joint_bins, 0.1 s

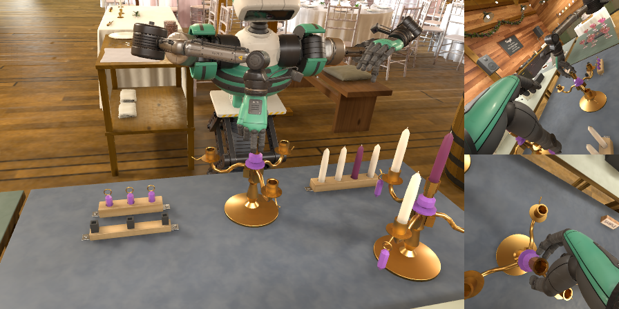R joints 123 40 -104 101 95 -85 78, 498 -114 245, -39 12 -91, 86 -29 -41, 39, tips 15 20 124, 24 74 125, 6 73 125, -10 40 63, -21 39 57. L joints 127 105 -90 124 141 -62 -40, 382 263 393, 25 -44 -86, -43 75 -50, 96, tips 15 12 123, 21 -106 124, 4 -106 125, -13 -107 122, -28 -104 102. Torso joints 208. Base. Camera 1386 -409 716, -85 21 -49, 22 97 4

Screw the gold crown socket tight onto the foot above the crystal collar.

124 128 133 124 131 132 86 102 128 128 128 128 128 128 128 128 128 128 128 129 128 128 128 128 128 128 128 128 128 128 255 128 128 128 128 128 128 128 128 128 128 128 128 128 128 128 128 128 128 128
